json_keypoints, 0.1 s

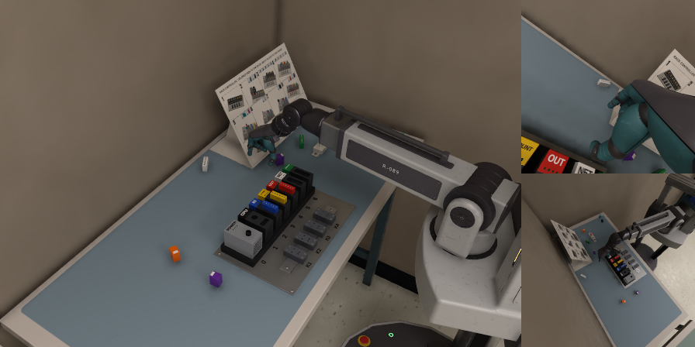R 631 -246 141, 2 4 -100, 92 -38 0, 40, tips 15 7 122, 15 87 122, 7 36 86, -9 31 78, -18 32 70. Base. Camera 340 967 1142, 18 -74 -65, -97 -24 1
{"arm": {"points": [629.2, -251.3, 261.1, 603.9, -234.6, 141.2, 659.0, -257.6, 141.2], "thumb": [14.9, 7.3, 122.0], "index": [15.2, 87.5, 122.5], "middle": [6.7, 36.5, 86.4], "ring": [-8.7, 31.2, 78.3], "little": [-18.4, 32.2, 70.2]}, "base": [0.0, 0.0, 0.000]}

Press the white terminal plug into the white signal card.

{"arm": {"points": [672.4, -264.6, 248.6, 649.1, -243.7, 128.9, 699.1, -276.9, 128.5], "thumb": [14.9, 7.2, 122.0], "index": [15.1, 87.7, 122.9], "middle": [6.7, 35.8, 86.0], "ring": [-8.7, 31.1, 77.7], "little": [-18.0, 32.3, 70.6]}, "base": [-0.1, 0.0, 0.000]}
